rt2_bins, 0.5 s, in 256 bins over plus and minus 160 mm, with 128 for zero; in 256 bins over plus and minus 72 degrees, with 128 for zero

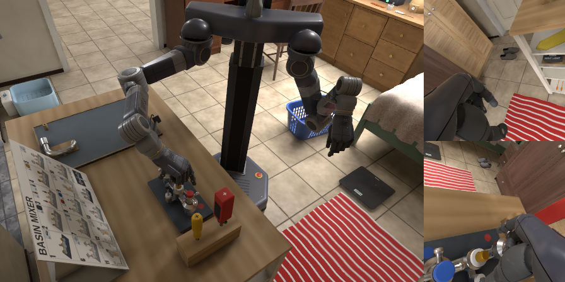R 588 -171 955, 2 -2 -100, 2 100 -2, 67, tips 15 -9 124, 15 103 124, 6 43 74, -10 40 66, -21 39 60. L 346 350 956, 0 0 -100, -100 0 0, 18, tips 15 -24 125, 15 -69 125, 6 -44 74, -10 -40 66, -22 -39 59. Base. Camera 1145 0 1693, -71 -8 -70, -16 99 4

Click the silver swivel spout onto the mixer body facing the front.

0 117 75 144 118 122 106 142 128 134 128 128 111 128 128 128 128 128 128 128 128 128 128 128 128 128 128 128 128 209 128 128 128 128 128 128 128 128 128 128 128 128 128 128 128 128 128 128
